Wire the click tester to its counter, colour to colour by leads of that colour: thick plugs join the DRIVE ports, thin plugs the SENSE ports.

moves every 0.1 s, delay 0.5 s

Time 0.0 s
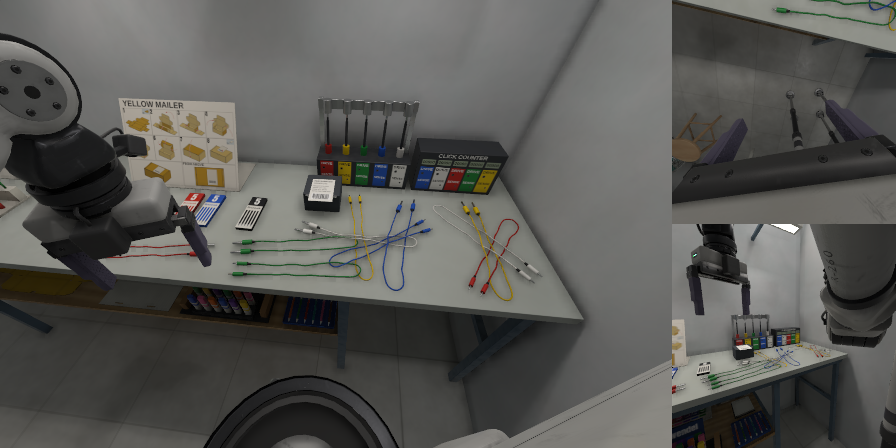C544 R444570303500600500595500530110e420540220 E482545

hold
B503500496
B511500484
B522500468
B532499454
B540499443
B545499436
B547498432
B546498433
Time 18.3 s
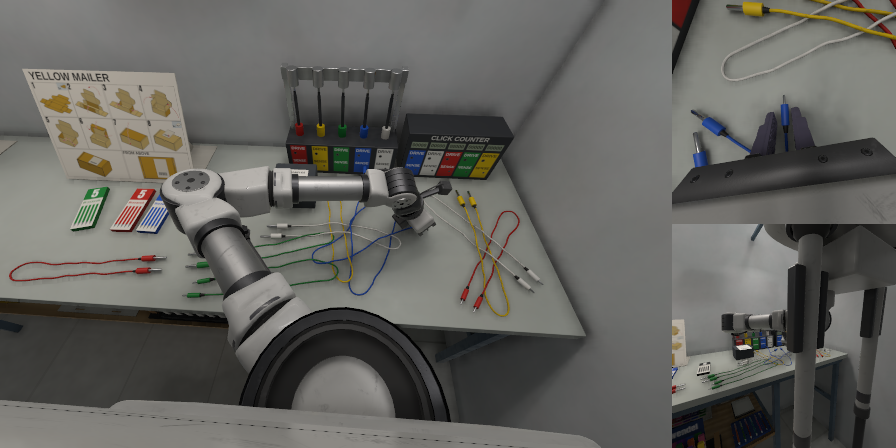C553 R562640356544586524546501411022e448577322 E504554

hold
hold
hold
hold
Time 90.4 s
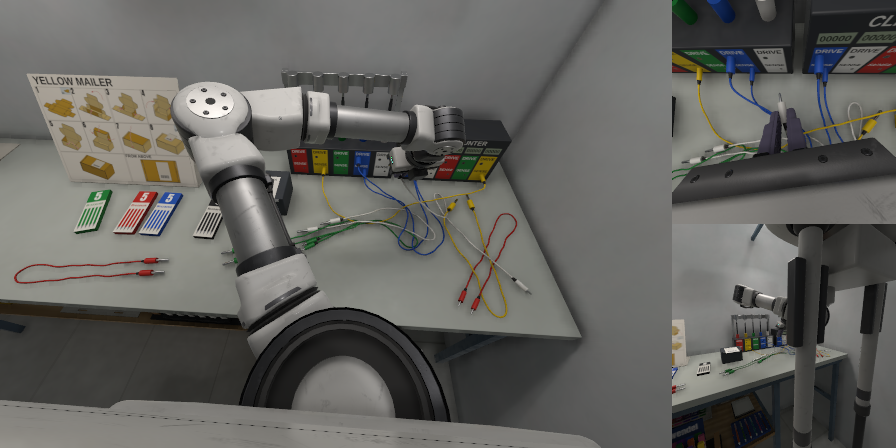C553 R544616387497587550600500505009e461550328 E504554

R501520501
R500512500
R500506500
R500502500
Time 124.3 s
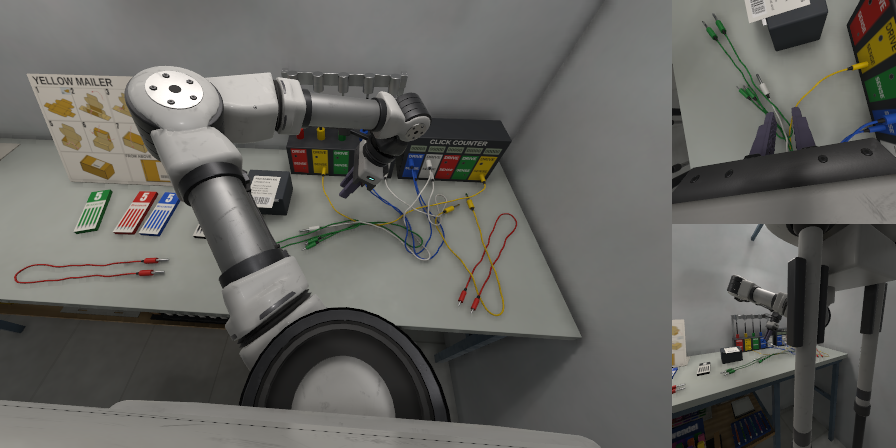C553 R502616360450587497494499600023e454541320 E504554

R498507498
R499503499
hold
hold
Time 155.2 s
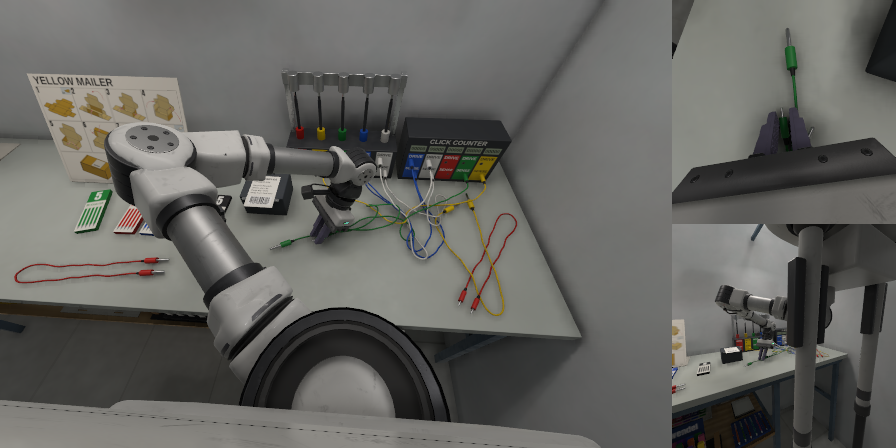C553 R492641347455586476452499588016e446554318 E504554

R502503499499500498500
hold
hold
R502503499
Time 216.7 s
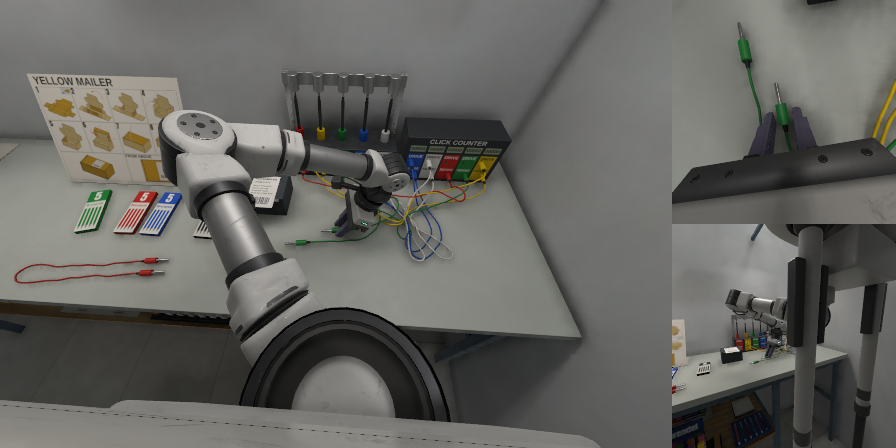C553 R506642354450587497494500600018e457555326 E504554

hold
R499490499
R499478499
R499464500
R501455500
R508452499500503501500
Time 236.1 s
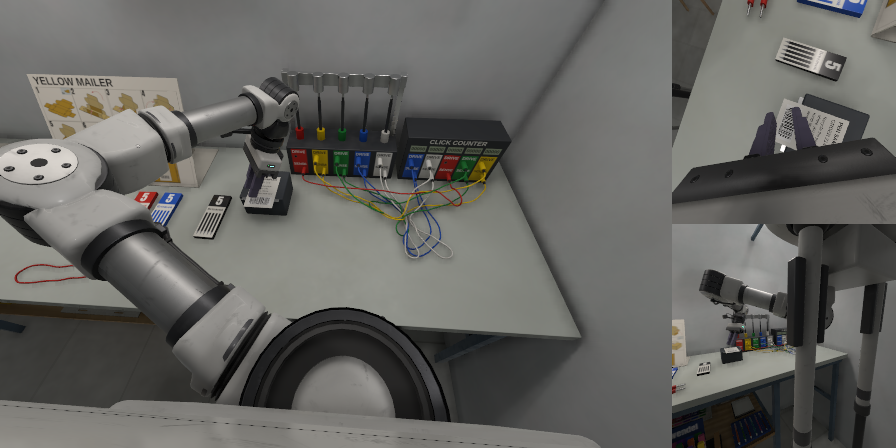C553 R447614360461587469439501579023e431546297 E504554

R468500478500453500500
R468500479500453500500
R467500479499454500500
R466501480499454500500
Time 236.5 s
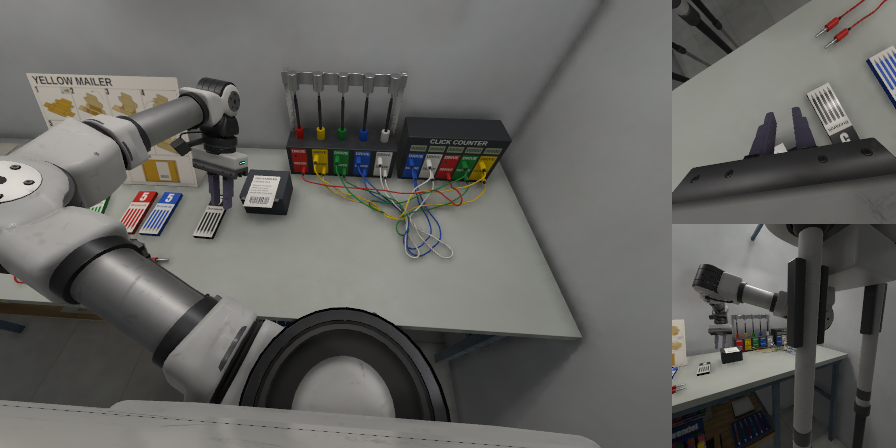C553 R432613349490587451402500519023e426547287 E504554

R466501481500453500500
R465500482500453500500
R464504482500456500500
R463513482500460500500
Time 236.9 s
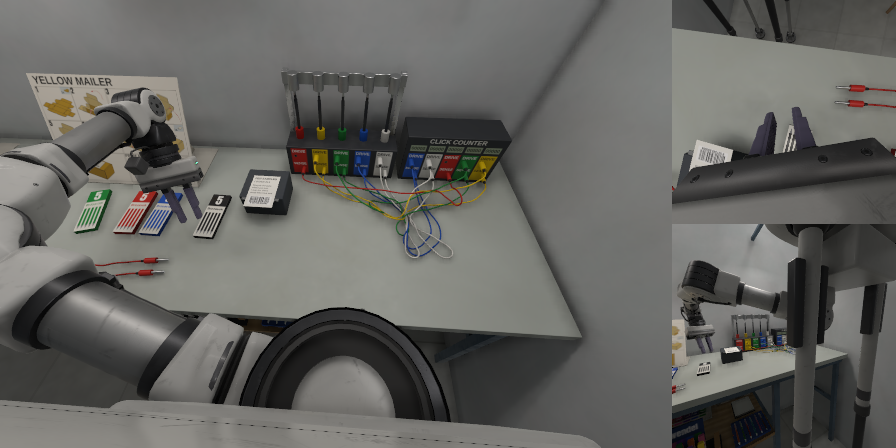C553 R418613339525587457413500450023e421549275 E504554

R465524483499470500500
R471534485500482500500
R480535489500492501500
R488527492
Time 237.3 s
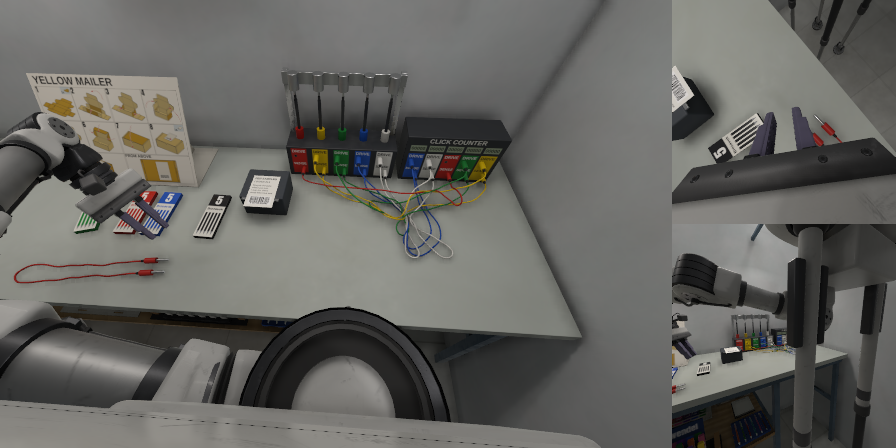C553 R402613331547586483466500406023e418552260 E504554

R493515496
R497507498
R499503499500500500500
hold
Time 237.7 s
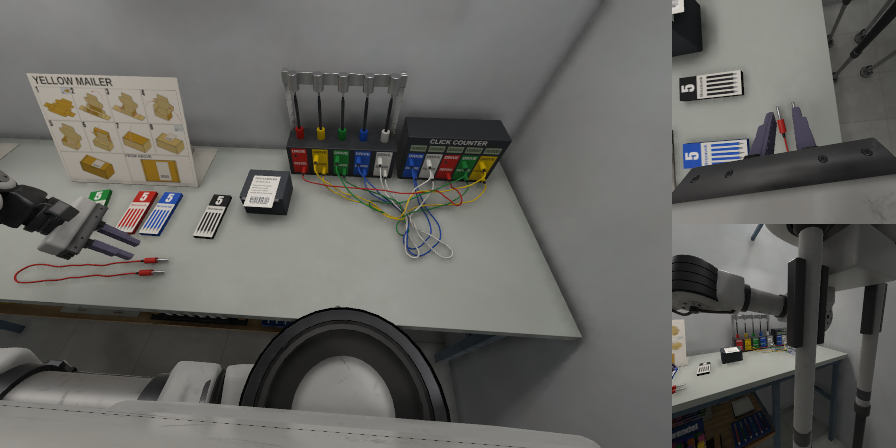C553 R388627323550586503506500400023e416560253 E504554

hold
hold
hold
hold
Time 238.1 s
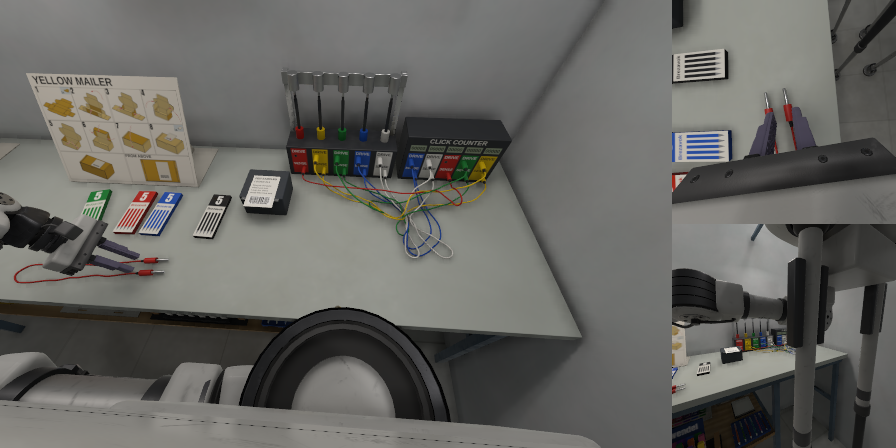C553 R386631322550587503506500400023e415562254 E504554

R501507498
R502515497500501500500
R502520497
R501520499
R500516500
R500511500
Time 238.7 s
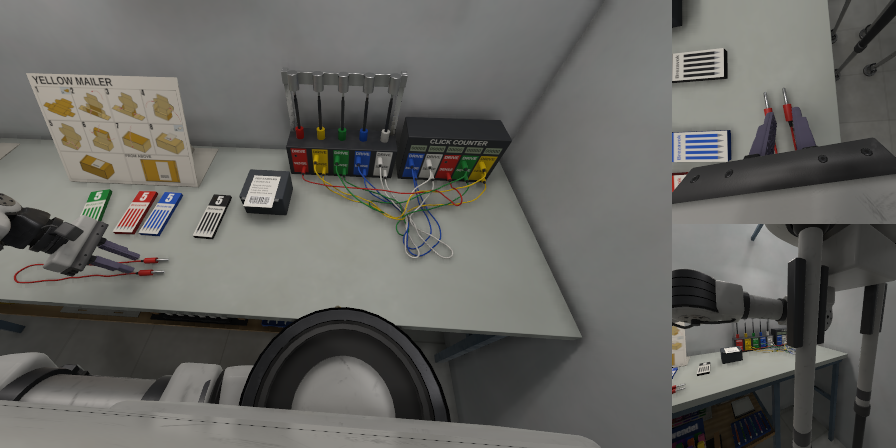C553 R386632322550587503506500400023e415563254 E504554

R500506500
hold
hold
R500502500500500500477
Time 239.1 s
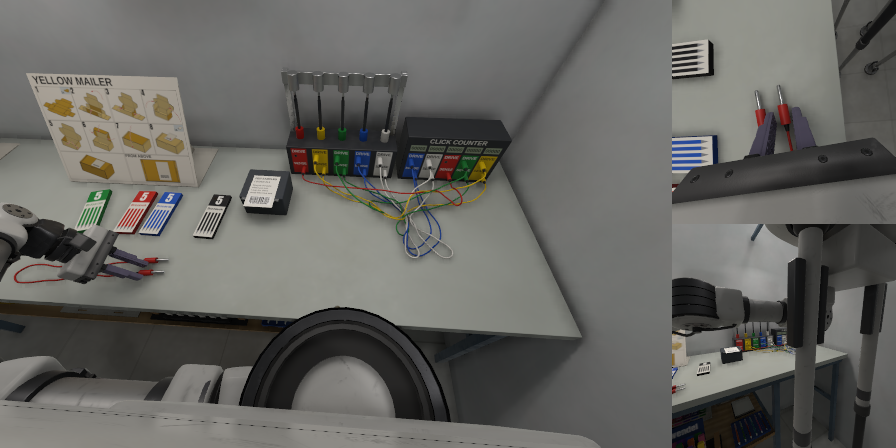C553 R386640321550587502505500400023e415567254 E504554

hold
hold
hold
hold
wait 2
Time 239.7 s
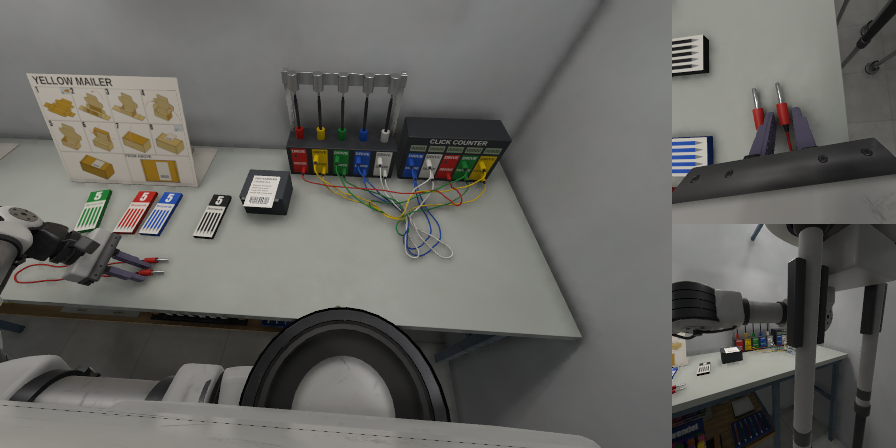C553 R386641321550587502505500400023e415568254 E504554

hold
R501491501
R501477501
R500461500
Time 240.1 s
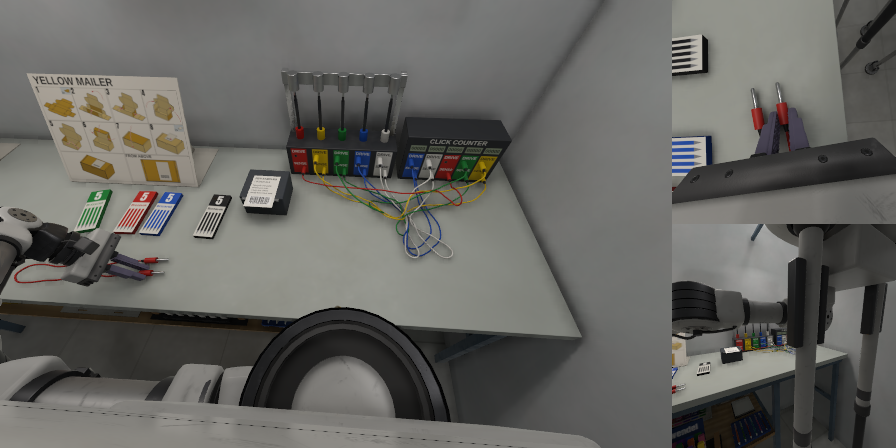C553 R386641321550586502505500400013e415568254 E504554

R501452500500501500500
R509450500500508500500
R518454499500518500500
R530469498500531500500
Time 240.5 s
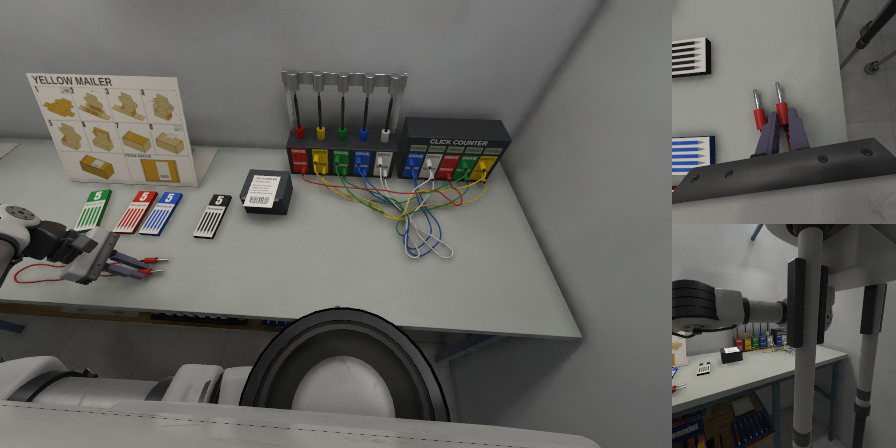C553 R386635321550587502505500400013e415565253 E504554

R540486498500541500500
R544497498499546499500
R544500498500547499500
R544501499500547500500
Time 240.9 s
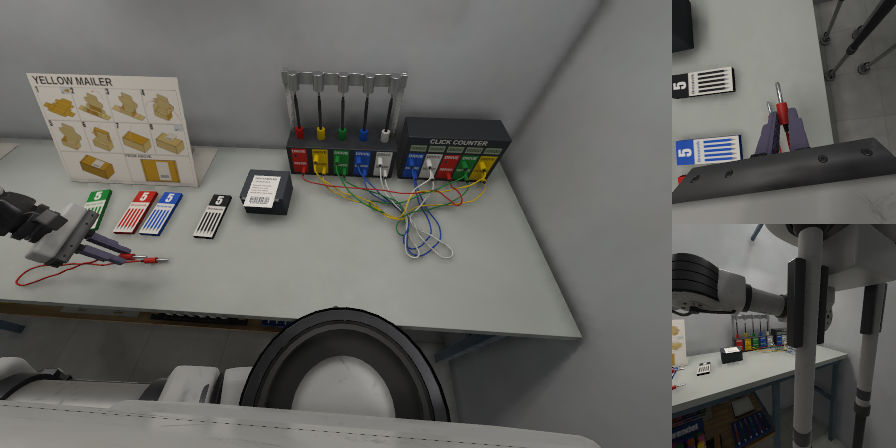C553 R392614321549587493486500401013e417553252 E504554

R544501500500547500500
R543501502500547500500
R542501504500547500500
R542501506500547500500
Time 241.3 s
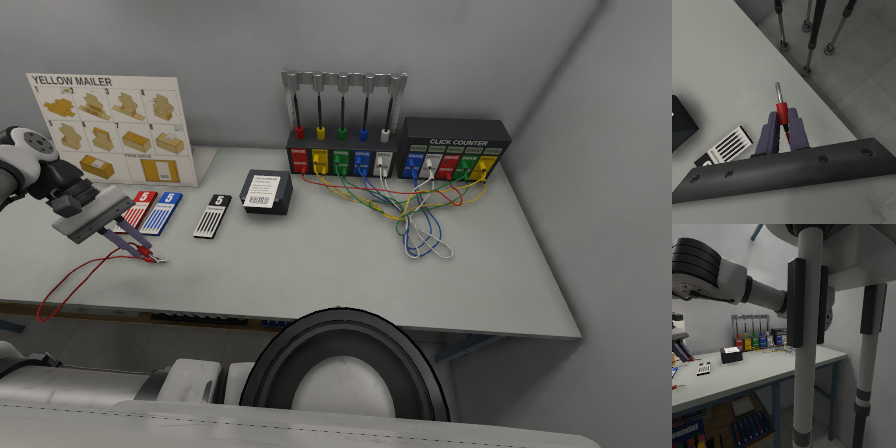C553 R409613320537587466432500427013e418548255 E504554

R543501507500546499500
R545501508500546499500
R547501510500546500500
R550500512500546500500
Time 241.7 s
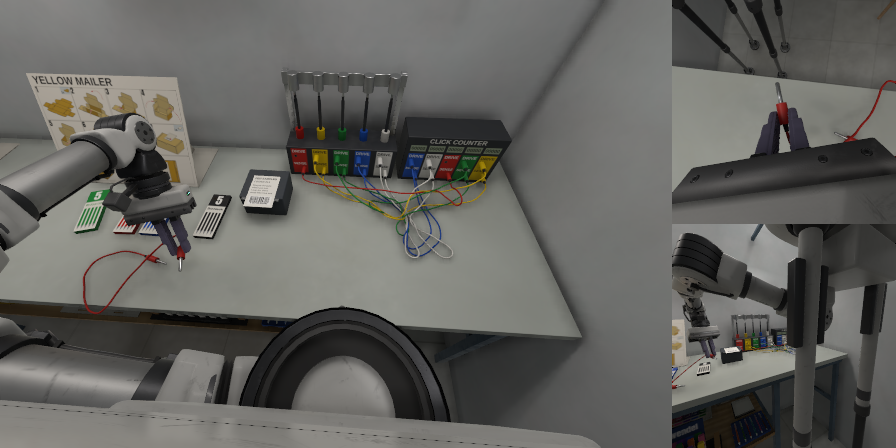C553 R430613321500587450400499499014e420543261 E504554

R552500514500546499500
R554500515500544499500
R555499516501542499500
R555499516501541500500
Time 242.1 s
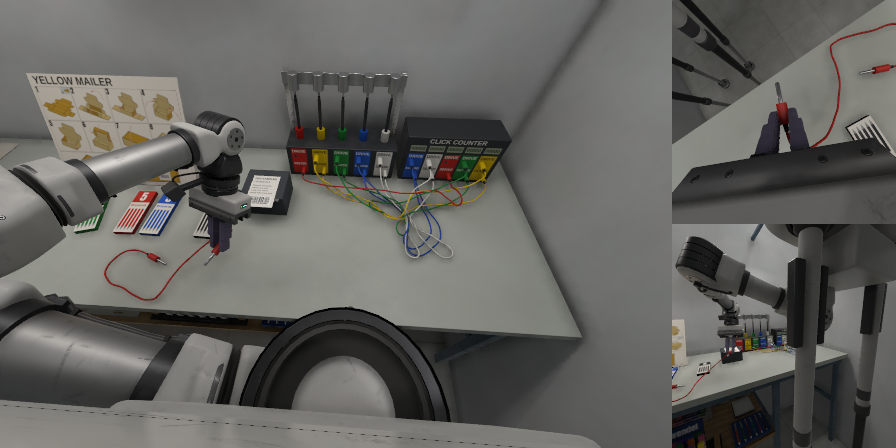C553 R447614324471586459418500558014e423540271 E504554

R556499516500541500500
R557499516500540499500
R557499516500540499500
R557499514500540500500
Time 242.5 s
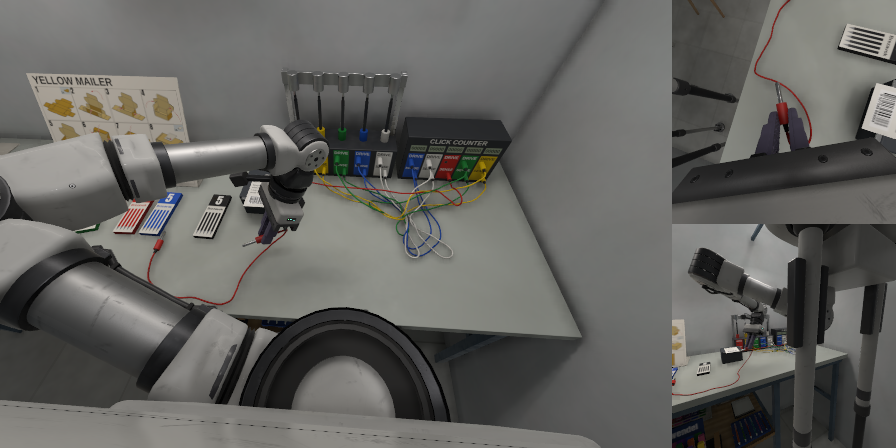C553 R471614331452586486473500596013e429539287 E504554

R558499513500540500500
R558499513500539499500
R557498514500538499500e522507525
R555498516500534499500e519522527
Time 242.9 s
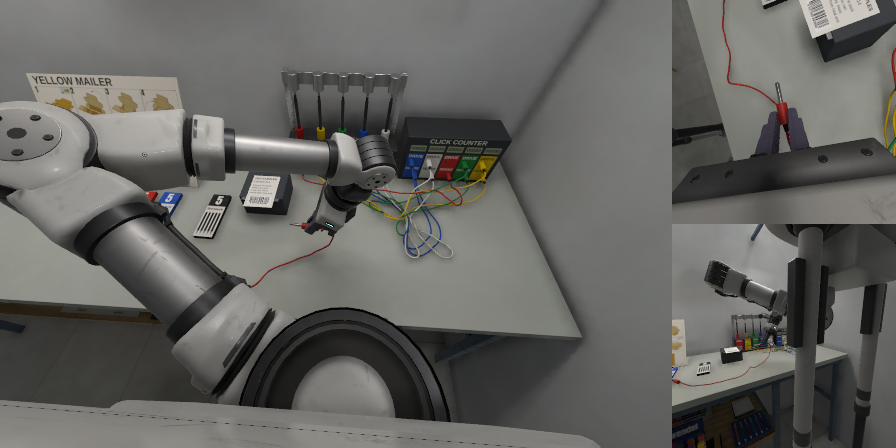C553 R496613338453586517534500594013e440538304 E504554

R553499519500530499500e520524526
R549500522501524499500e523513521
R545500524501519500500e525507519
R541500526500514500500
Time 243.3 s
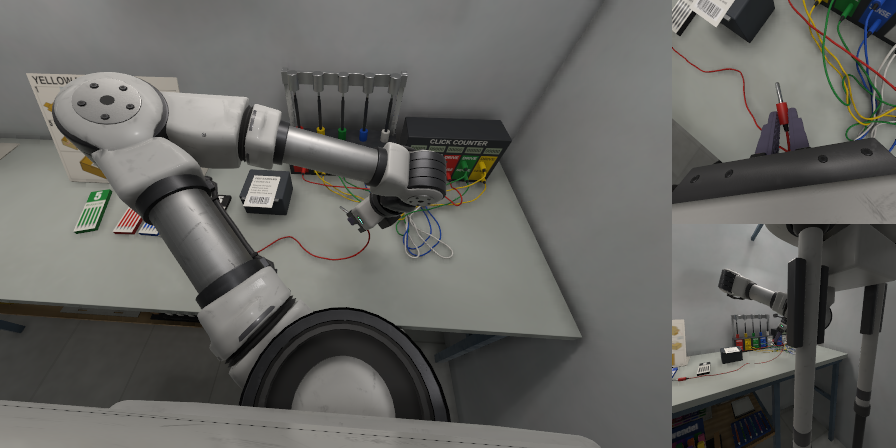C553 R525613344473587542584500554013e451539316 E504554

R537500528500510499500
R534500528500508499500
R533499527500507500500
R533500527501507500500
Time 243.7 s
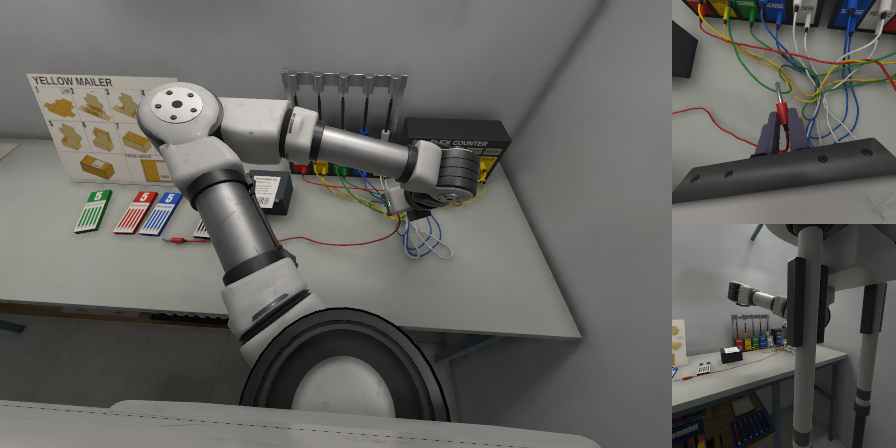C553 R546613354488587549597501522013e462546327 E504554

R533500527501506499500
R532500527500506499500
R532500527500507500500
R533500528501507500500
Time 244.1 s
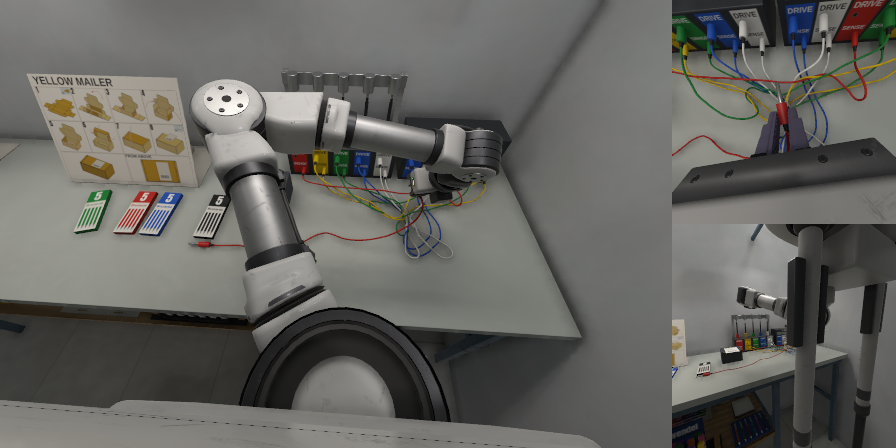C553 R559612364494587549599501511013e473548333 E504554

R532503528501506499500
R527513524500505499500
R519523519500504500500
R510523511
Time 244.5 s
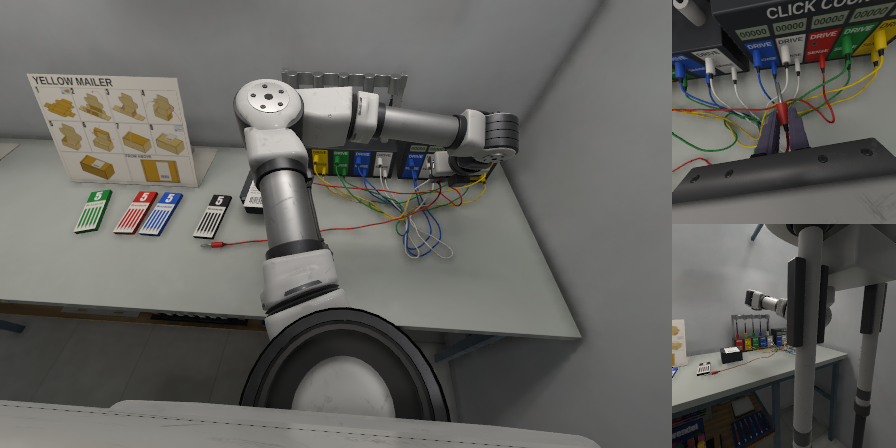C553 R574613376499587550600500501013e485550337 E504554

R503518504
R499511501e498509501
R499506500
R500502500
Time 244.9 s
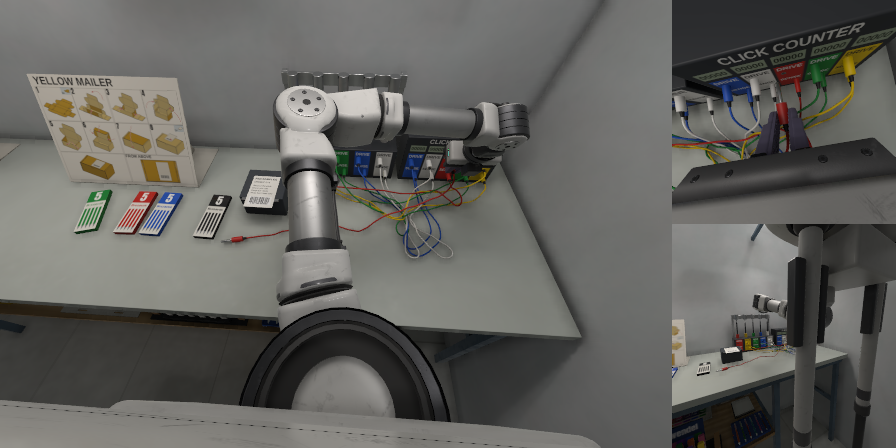C553 R586619387503587550600501493013e495555340 E504554

R500501500
hold
hold
hold
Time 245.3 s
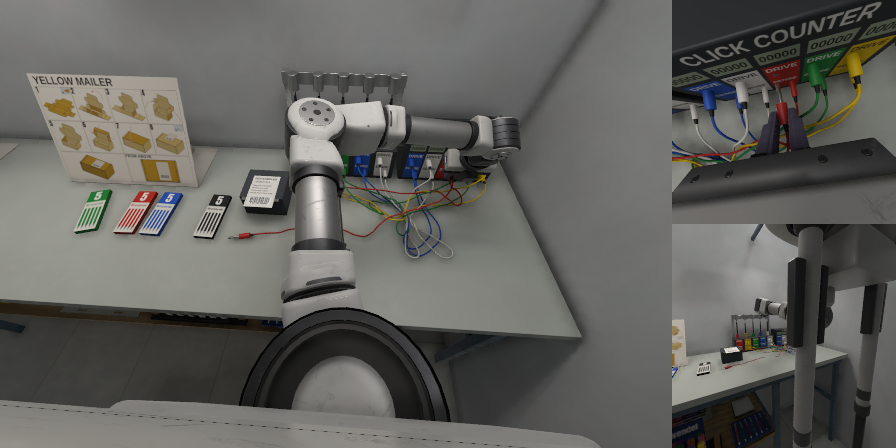C553 R586623387503587550600500493013e496559341 E504554

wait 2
R500500505
R501500510
R501501511
R501500510
R501500512
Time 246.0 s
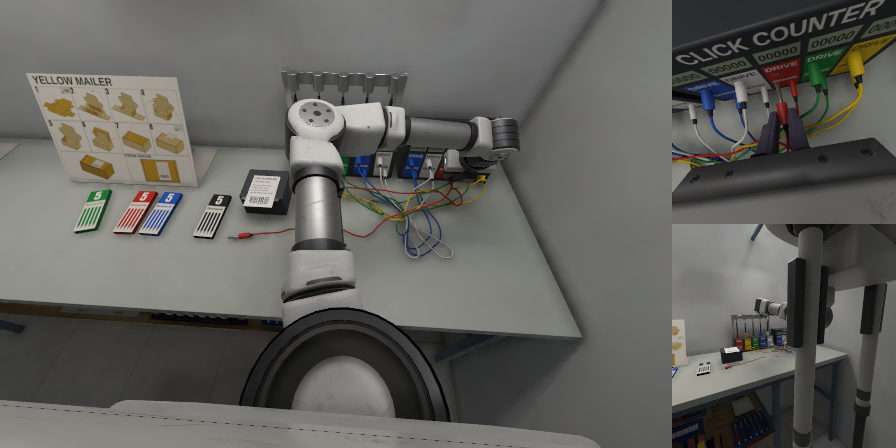C553 R586624387503587550600500493013e496559341 E504554

R501500514
R501500515501500499500
R501500517502500499500
R501500520503500499500
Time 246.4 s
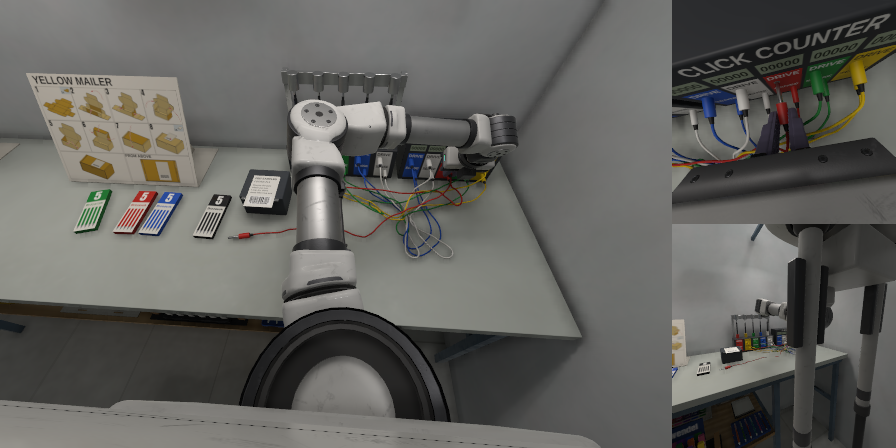C553 R587624391503587550600500493013e497560341 E504554

R501500522505501499500
R501500516
hold
hold
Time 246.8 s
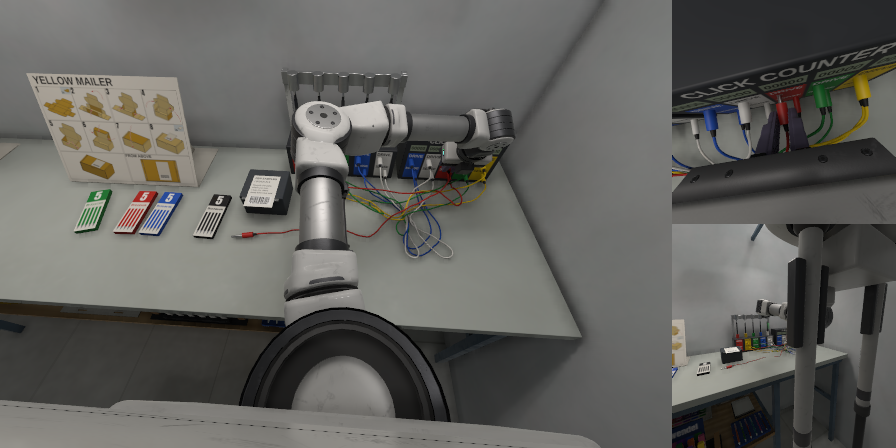C552 R587624396503587549600500494013e499561342 E504554

R501501513504500499500
hold
hold
R500500506502500499500
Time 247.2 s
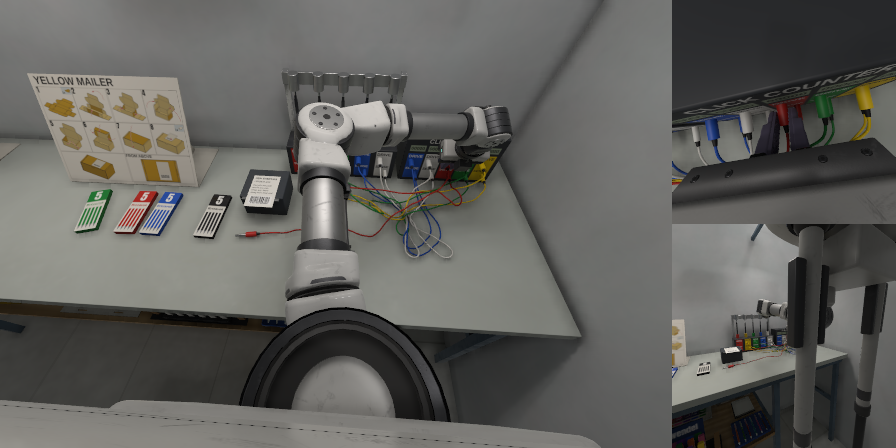C552 R587624399503587550600500493014e500561342 E504554

R499500500500500499500
R499500499
R500500499500500500500
hold
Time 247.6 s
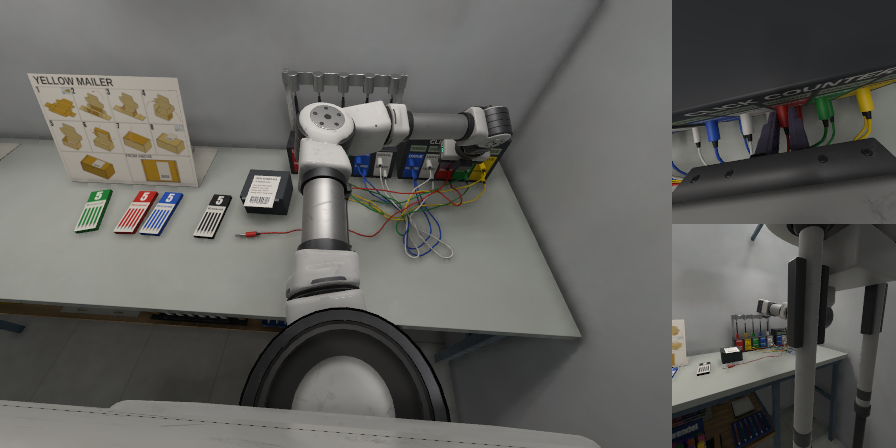C552 R587624399503586550600500493013e500561342 E504554

hold
hold
R499500499500500500510
hold
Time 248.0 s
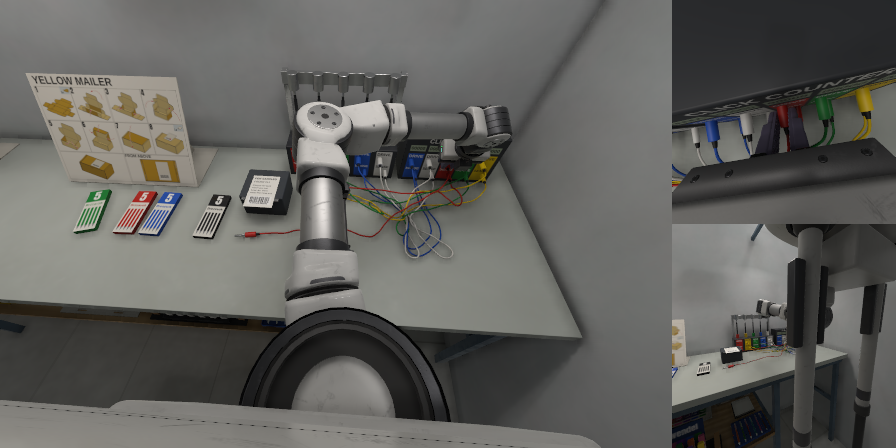C553 R587624399504586550600500493013e499561341 E504554

hold
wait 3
R500498500
R500490495
R497481490500499500500
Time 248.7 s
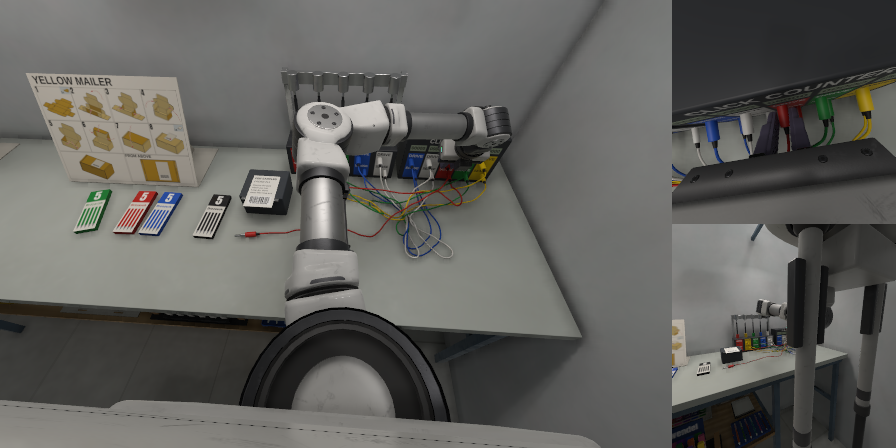C553 R587624398504586550600500493023e499561341 E504554

R485476484499495500500
R471476480498490500500
R459485481498485500500e471487493
R451494483498482500500e470494493
R448500484497480500500
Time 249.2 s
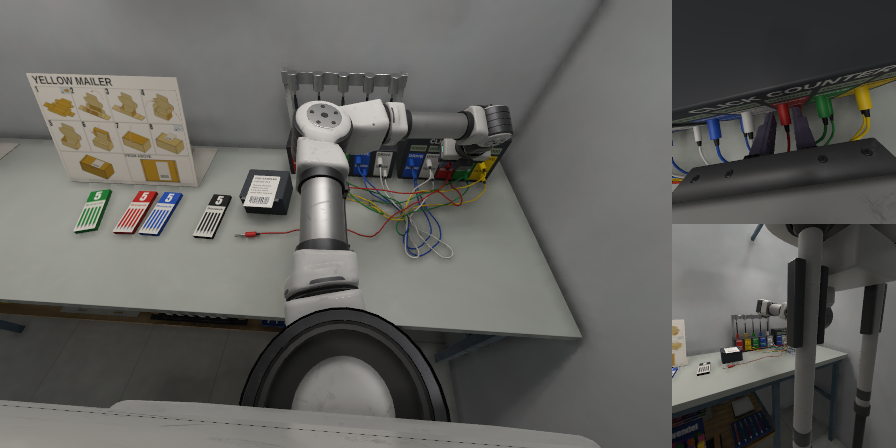C553 R587621397504586550600500493023e498558341 E504554

R447501484497479500500
R446500484498479500500
R446501484498480500500
R447501484498480500500
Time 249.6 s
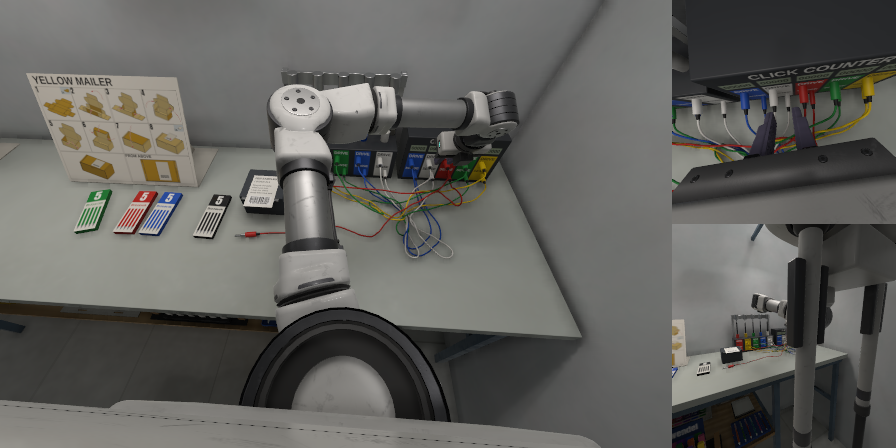C553 R573613389495587549599499511023e486553338 E504554

R448501483497479499500
R448500483497479499500
R448500483498480499500e466500479
R448501484498480499500e466501477
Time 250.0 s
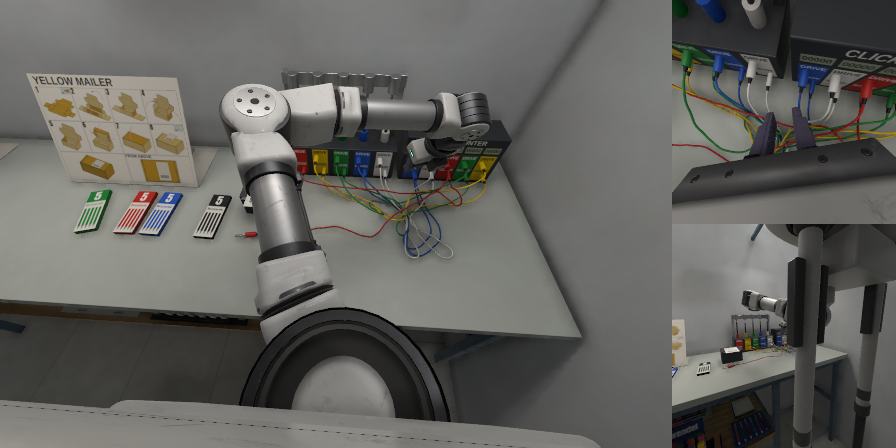C553 R550613382482589543592499540023e471550333 E504554

R448501484498480499500e468500475
R449500483499480499500e468499472
R449500483499480499500
R449500483498480498500
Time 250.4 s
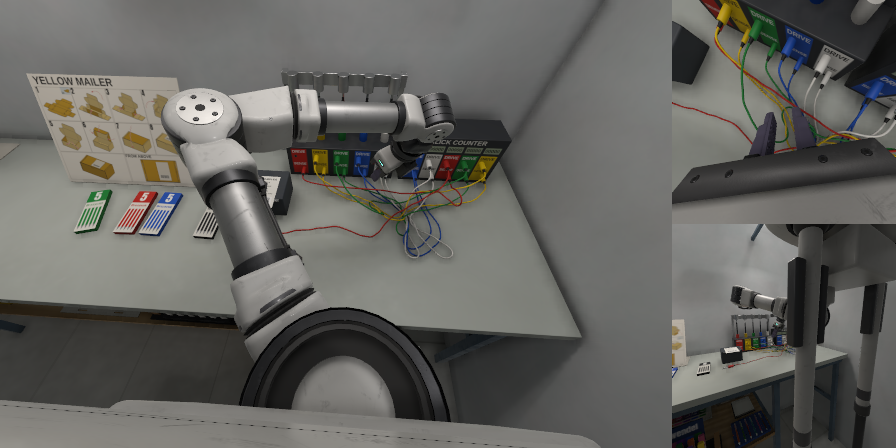C553 R527613375472590533575500566023e456549324 E504554

R450500484499480498500
R451500484499480499500
R450500484499480499500
R450501484499480498500
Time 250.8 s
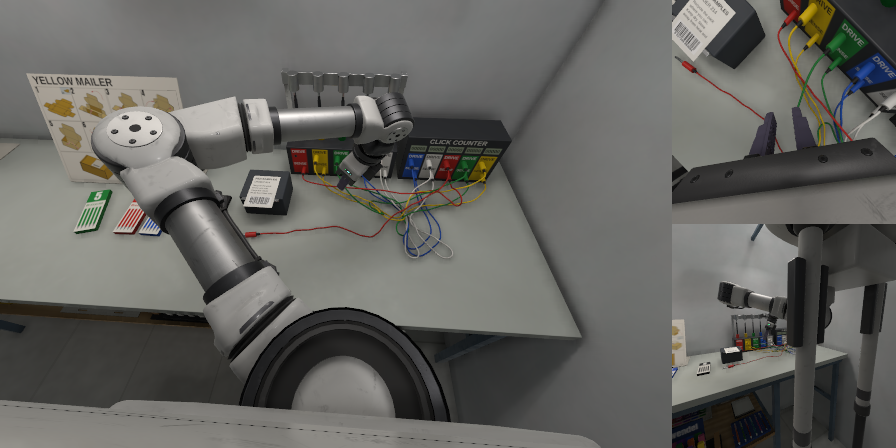C553 R504613368466591522553499585023e442549312 E504554

R451504484500481498500
R453511485500483499500e482510468
R457520486500486499500
R464529488500491499500
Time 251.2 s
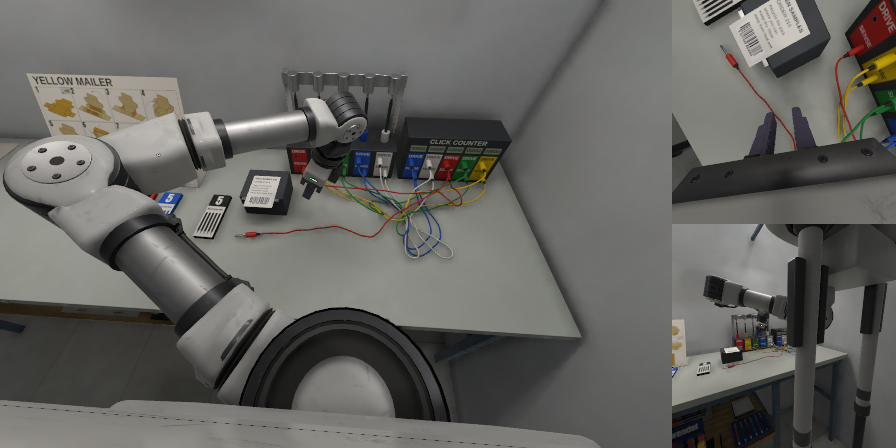C553 R482613361464593509525500597023e431548298 E504554

R472533491500496499500
R482528494
R490519497500499500500
R496510499
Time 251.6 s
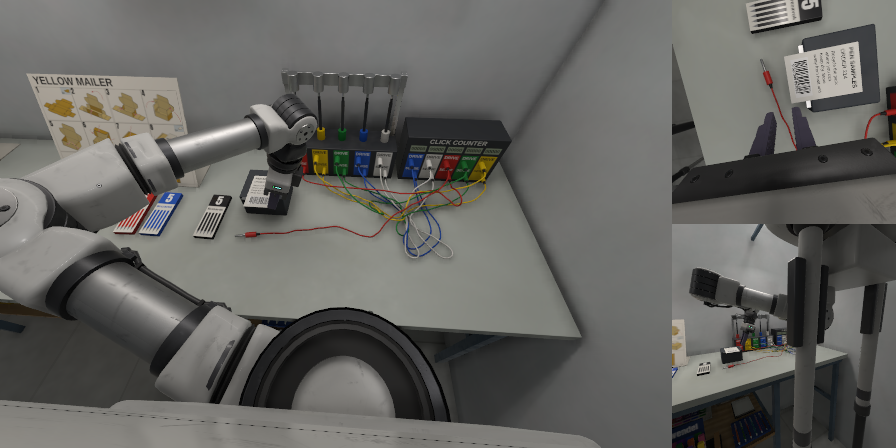C553 R461617354465594500497500600023e423552283 E504554

R499504500
hold
hold
R500500500
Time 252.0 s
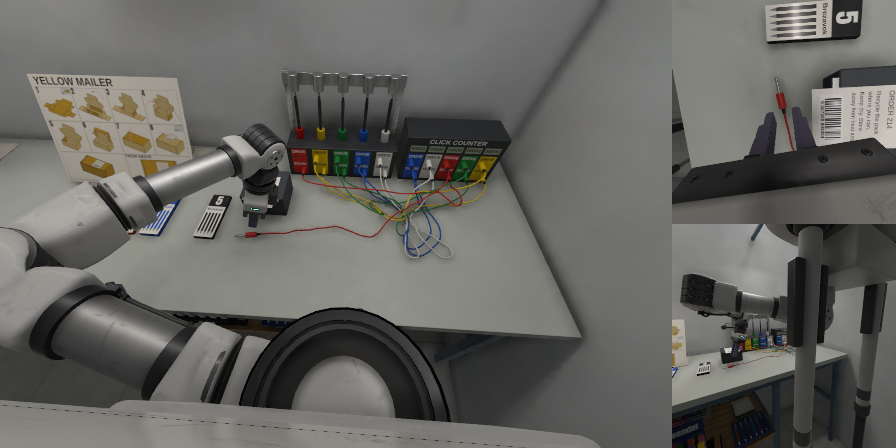C553 R450629351466594497491500600023e420558278 E504554

hold
hold
R497506499505500502500
R494512498509500504500
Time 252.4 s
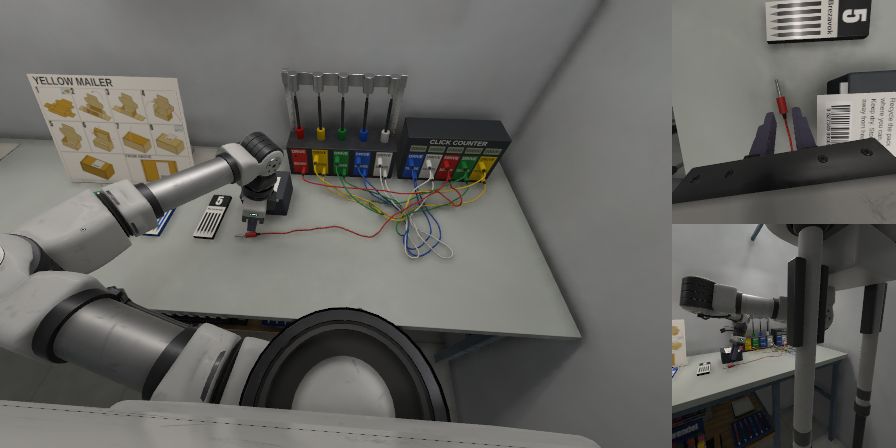C553 R449631350466594497491500600023e420559278 E504554

R495517498508500503500
R497520499505500502500
R499518500503500501500
R500512500
R501506500
hold
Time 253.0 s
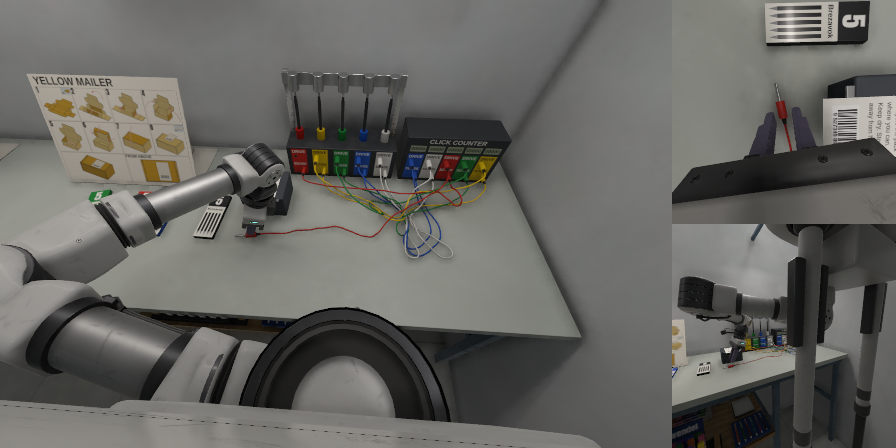C553 R447636350462593506491490599023e418561274 E504554

R500500500
R500499500500500500477
hold
R500500500
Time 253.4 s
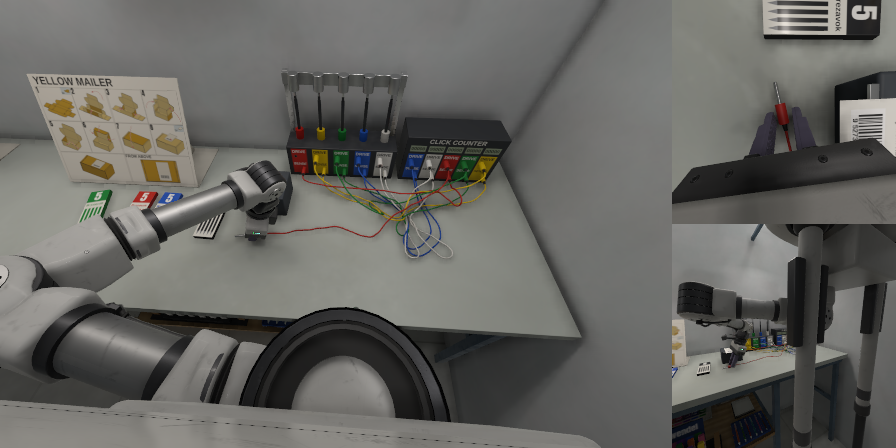C553 R447642350462592508491488599023e418563274 E504554

hold
hold
hold
hold
hold
